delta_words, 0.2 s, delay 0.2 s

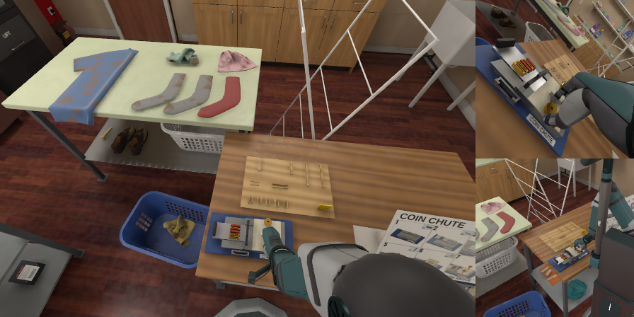R 99 757 168, 0 100 0, -5 0 100, 17, tips 14 23 125, 17 67 126, 7 45 71. Base. Head 85 55. Camera 826, 0 82 57, 100 0 0

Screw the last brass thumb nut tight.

R right 0 tipaway 0 close 14t485510499i514491499m500500500 B500500500 E500500
